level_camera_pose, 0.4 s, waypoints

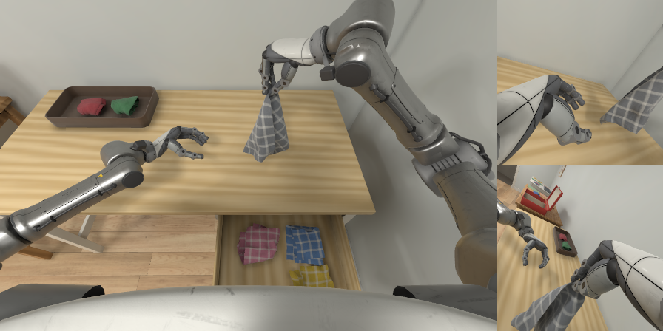R 51 331 455, -22 96 15, -81 -27 52, 0, tips 17 41 135, 26 53 135, 7 53 136, -11 52 131. L -155 538 435, 88 47 -3, -5 3 -100, 50, tips 13 -18 134, 25 -84 136, 7 -83 136, -11 -84 132. Base. Head 0 56. Camera 1520, 0 83 56, 100 0 0
R513583364478596515419473552000t500500500i500500500m500500500r500500500 L461635359588547497495503400050t500500500i500500500m500500500r500500500 B500500500 E500500

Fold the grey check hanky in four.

R512583362477597510410475537000t502517495i497490496m499494497r500501500
